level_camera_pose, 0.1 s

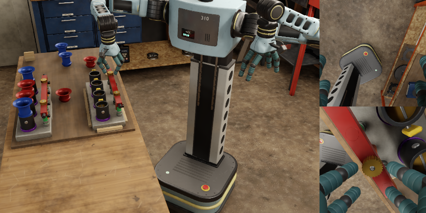R -212 719 1426, 2 100 7, -97 0 26, 34, tips 18 -25 131, 19 25 131, -19 25 131, -19 -24 131. L 354 569 1120, 0 100 0, -87 0 -50, 112, tips 19 66 131, 19 -66 131, -19 -66 131, -19 66 131. Base. Camera 1702, 0 54 84, 100 -1 0
R447680607502600507403500526034t500500500i500500500m500500500r500500500 L588642530500600500413500450112t500500500i500500500m500500500r500500500 B500500500

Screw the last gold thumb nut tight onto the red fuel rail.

R444680606497600507407500462034
